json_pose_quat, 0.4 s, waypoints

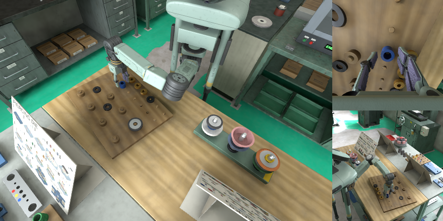R 464 -337 62, 0 0 -100, -95 31 0, 52. Base. Camera 1059 138 835, -54 -17 -82, -37 93 5
{"arm": {"position": [0.464, -0.337, 0.062], "rotation": [0.001, 0.588, -0.809, 0.001], "gripper": 0.052}, "base": [0.000, 0.000, 0.000]}

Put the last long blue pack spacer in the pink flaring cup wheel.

{"arm": {"position": [0.464, -0.337, 0.063], "rotation": [-0.001, 0.588, -0.809, 0.003], "gripper": 0.022}}
